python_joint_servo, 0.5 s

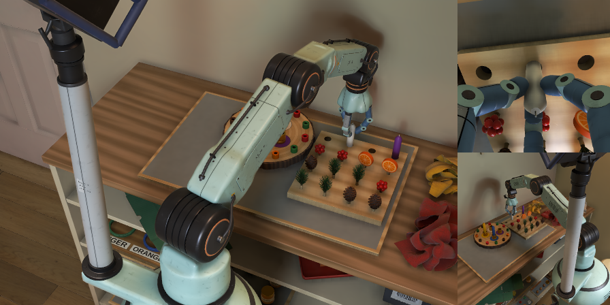R joints 10 56 53 1 64 114, 649 -122 91, 0 0 -100, -58 -82 0, 13, tips 0 -14 146, 13 8 147, -13 7 146. Torso joints 296. Base. Camera -690 -456 1258, 64 35 -68, 45 -89 -4
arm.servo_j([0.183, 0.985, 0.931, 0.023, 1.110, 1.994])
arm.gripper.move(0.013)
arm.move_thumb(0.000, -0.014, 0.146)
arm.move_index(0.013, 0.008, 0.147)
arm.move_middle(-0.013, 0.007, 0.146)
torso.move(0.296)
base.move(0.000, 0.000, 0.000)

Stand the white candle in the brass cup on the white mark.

arm.servo_j([0.145, 0.908, 0.954, 0.017, 1.161, 2.001])
arm.gripper.move(0.000)
arm.move_thumb(0.000, 0.002, 0.138)
arm.move_index(-0.008, -0.004, 0.133)
arm.move_middle(0.007, -0.004, 0.133)
